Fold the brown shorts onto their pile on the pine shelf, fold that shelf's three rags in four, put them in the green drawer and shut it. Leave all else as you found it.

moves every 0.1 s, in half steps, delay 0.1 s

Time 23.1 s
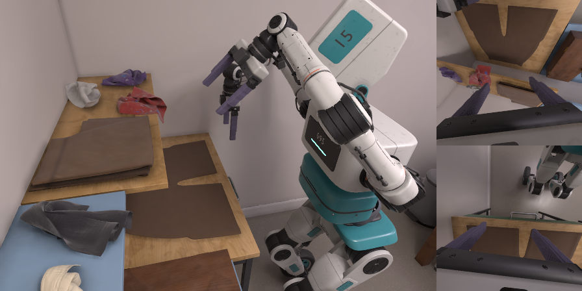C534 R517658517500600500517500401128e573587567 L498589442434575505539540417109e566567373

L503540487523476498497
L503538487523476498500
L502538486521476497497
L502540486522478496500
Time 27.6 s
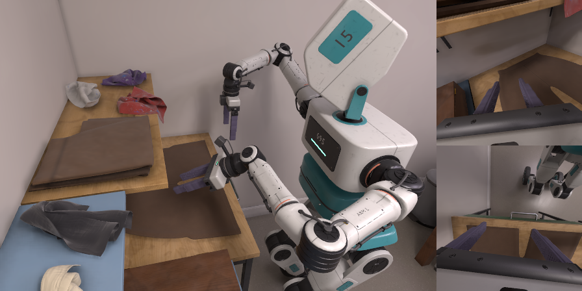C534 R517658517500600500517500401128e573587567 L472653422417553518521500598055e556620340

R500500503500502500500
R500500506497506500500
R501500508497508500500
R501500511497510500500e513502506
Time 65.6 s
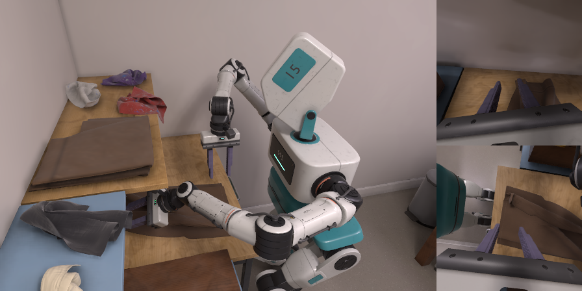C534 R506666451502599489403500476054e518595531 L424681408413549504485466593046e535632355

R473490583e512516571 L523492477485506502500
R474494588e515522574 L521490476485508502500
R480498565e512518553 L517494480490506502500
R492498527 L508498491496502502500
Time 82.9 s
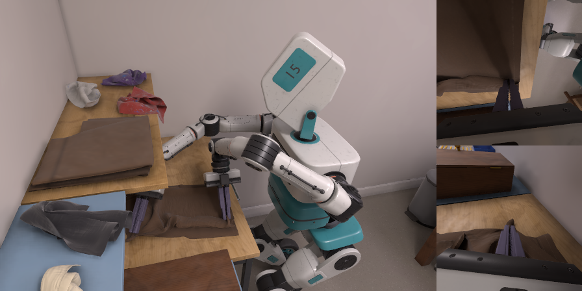C534 R432700411482561423403500523004e495650517 L513698428512587451597500524005e532605399

R492476503498504499500 L497468503529500506500
R490478505497504500500 L497470503527500505500
R489484506497506500500 L497474503526500507500
R489486506499508502500 L497478503526500507500
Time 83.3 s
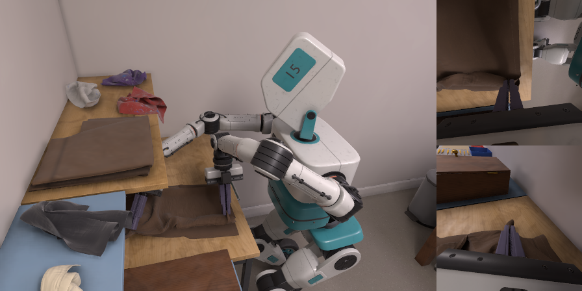C534 R430696412479560423403500526004e495648518 L513692428507595471597500524005e537601384

R486488507499508502500 L496480502527500505500
R485490508497508500500 L497480500527500505500e531496434
R485492508497508500500 L498480499527500508500
R484490510499506502500 L498480499527500508500
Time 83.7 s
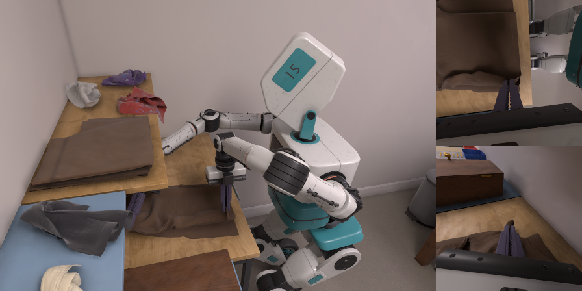C534 R427693414474559423405500532004e495646520 L512687428502600491597500524005e544600369

R484492510499506502500 L498482496527500505500
R482494511497508500500 L498484496527500505500
R484496512497508500500 L498484496527498505500
R484496512496508502500e501488508 L500484494526500507500
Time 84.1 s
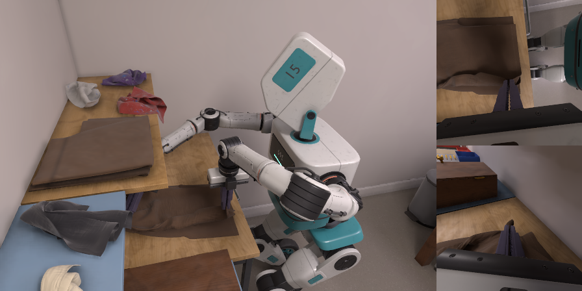C534 R423692416470557424407500537004e495646521 L512683428497599513597500524005e551605355

R482496511497508503500e500488506 L500486494526500507500
R485496511499508502500 L498490496527500505500
R486500509497508500500 L498492496527500505500
R486500509497508500500 L498494496527500508500
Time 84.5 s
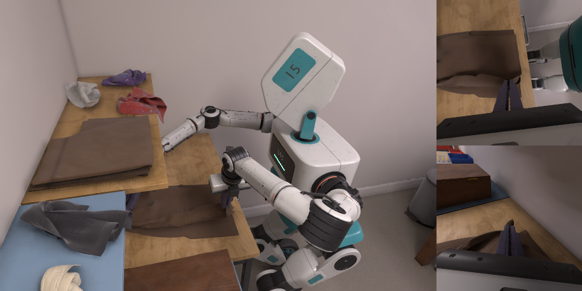C534 R420691418465555425409500542004e496644523 L511681427492594533597499524005e559612342

R488500511499508502500 L498496496527500508500
R486498509497508503500 L498496496526500507500
R485500511497508503500 L500496497527500505500
R487500512497508500500 L500496497527500505500
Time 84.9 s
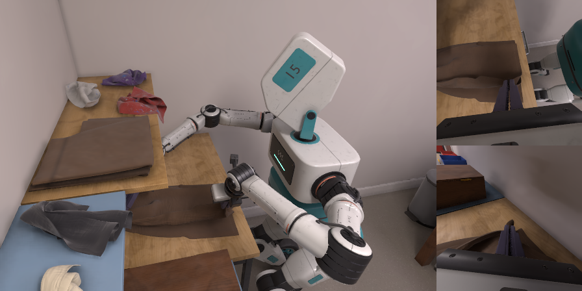C534 R417691421459553426412500548004e496643524 L511680426487585552597500524005e567623333

R488500511497506500500 L500496494527500508500
R488500511499506502500 L500496494527500508500e545540473
R488500511499508502500 L500496494527500505500
R488498511497508503500 L501496496527502505500
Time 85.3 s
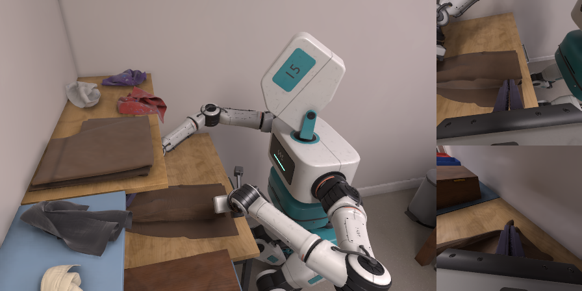C534 R414691423455552427415500552004e496642525 L511679425483571568597500524005e576632326

R488502511497508503500 L500496494527502508500
R489500509497508500500 L500496494526500507500
L500498497516500503500
L500500500504500501500
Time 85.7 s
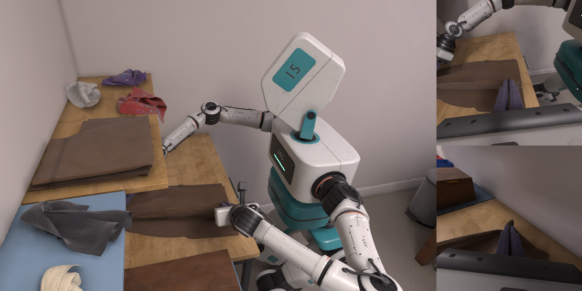C534 R413691425452550428417501556004e496641526 L511678424481558579597500524005e582639324

hold
hold
hold
R497502500
L500504497496500499500
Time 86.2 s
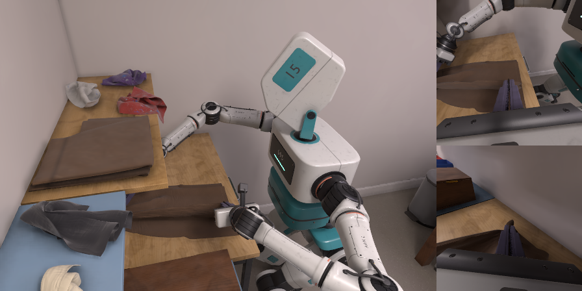C534 R412691425452550428417501556004e496641526 L511678424480557580597500524005e583639324

R498506499 L502510491491500498500
R498508499 L504514490487500497500
R498508499 L504516490485500495500
R498508499 L504516490485500495500
